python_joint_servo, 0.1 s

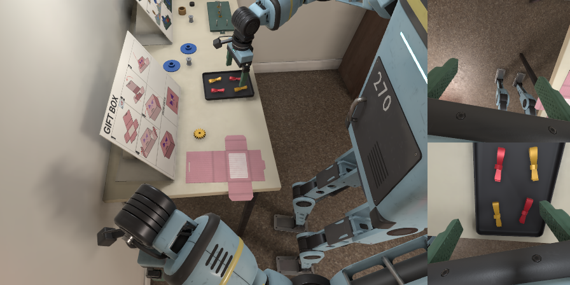R joints 47 69 -55 106 67 -76 8, 395 -407 876, 8 1 -100, 44 -90 2, 110. L joints 61 23 -34 78 44 -113 27, 541 255 970, 0 0 -100, 0 -100 0, 110. Torso joints 509. Base. Camera 434 380 1574, 3 -55 -83, -100 -6 1
right.servo_j([0.819, 1.200, -0.966, 1.856, 1.170, -1.324, 0.146])
right.gripper.move(0.110)
left.servo_j([1.072, 0.408, -0.589, 1.367, 0.771, -1.974, 0.474])
left.gripper.move(0.110)
torso.move(0.509)
base.move(0.000, 0.000, 0.000)

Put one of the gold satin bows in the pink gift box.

right.servo_j([0.817, 1.211, -0.963, 1.861, 1.200, -1.376, 0.207])
left.servo_j([1.072, 0.408, -0.590, 1.366, 0.770, -1.973, 0.473])
